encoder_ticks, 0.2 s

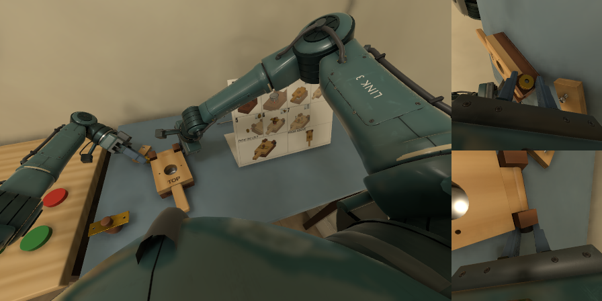R joints 105 13 -127 96 -111 37 -6, 532 9 44, 45 28 -85, 85 16 50, 25. L joints 62 22 -49 42 103 -108 -46, 513 152 43, -47 -66 -59, 70 13 -70, 35. Torso joints 400. Base. Head -18 48. Camera 104 -24 466, 64 -21 -74, -31 -95 0
3245,2197,602,3135,783,2466,1985,25,2748,2300,1487,2529,3217,816,1523,35,400,0,0,2048,1844,2595

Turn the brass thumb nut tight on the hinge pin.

3246,2193,606,3113,860,2465,1921,15,2728,2334,1492,2618,3199,859,1533,21,400,0,0,2048,1845,2594
